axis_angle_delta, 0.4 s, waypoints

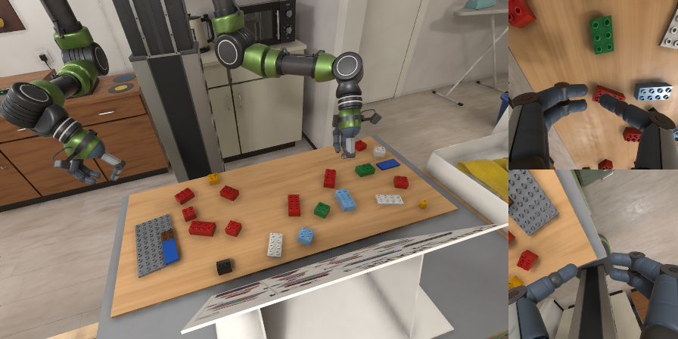R 391 -144 122, 0 0 -100, -19 -98 0, 40, tips 0 -29 130, 12 28 131, -12 28 131. L 379 527 77, 0 -1 -100, 99 -14 0, 14, tips 0 16 129, 12 -15 130, -12 -15 130. Camera 941 231 547, -76 4 -64, 13 99 -9

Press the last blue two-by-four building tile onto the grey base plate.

right position: 0.0 0.0 0.0; gripper: 4.0; thumb: 0.0 0.0 0.0; index: 0.0 0.0 0.0; middle: 0.0 0.0 0.0
left position: -4.0 10.6 -0.9; rotation: 0.05 0.03 1.00 12.2; thumb: 0.0 0.0 0.0; index: 0.0 0.0 0.0; middle: 0.0 0.0 0.0
